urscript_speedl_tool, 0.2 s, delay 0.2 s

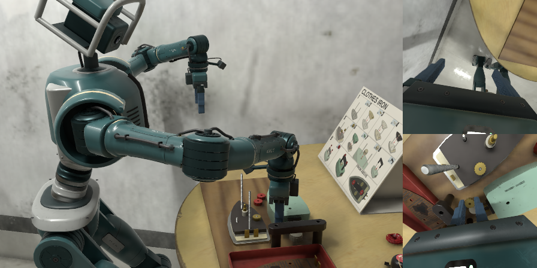R 179 623 1033, 0 100 1, 22 -1 98, 21. L -22 459 1538, 0 100 1, 10 1 -99, 110. Base. Camera 1467, -1 35 94, 100 4 0

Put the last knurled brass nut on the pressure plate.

speedl(in_tool([0.037, 0.005, -0.203, 0.02, 0.00, -0.02]), a=5) # right
rq_move(255) # right
speedl(in_tool([0.000, 0.000, 0.000, 0.00, 0.00, 0.00]), a=5) # left
rq_move(0) # left
set_base([0.000, 0.000, 0.00])
